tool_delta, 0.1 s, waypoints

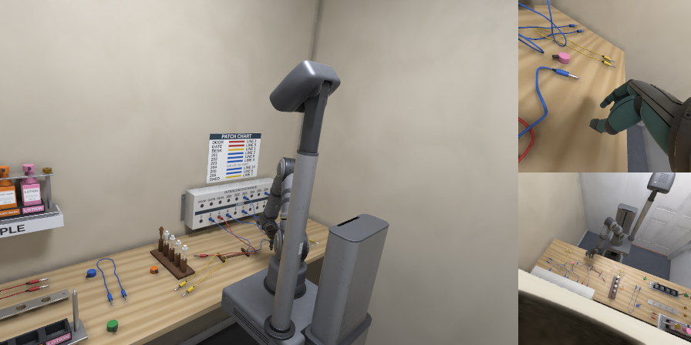R 161 716 1281, -13 97 22, 87 0 49, 16, tips 13 20 104, 13 59 106, 6 37 62. Base. Camera 777, 3 26 96, 99 -11 0

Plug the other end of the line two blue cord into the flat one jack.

R507500473500500500499t500500500i500500500m500500500 B500501500
